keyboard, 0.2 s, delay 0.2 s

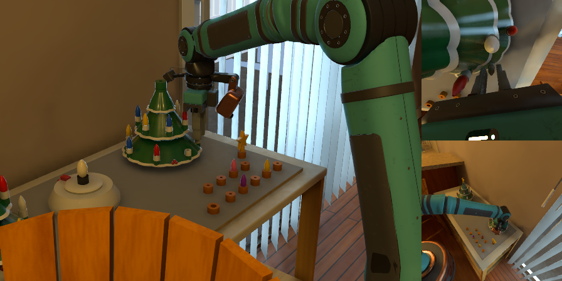R -20 549 1306, 0 100 0, 27 0 96, 22. Camera 613, 1 40 92, 100 -2 0

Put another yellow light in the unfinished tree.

> d2 r13 s2
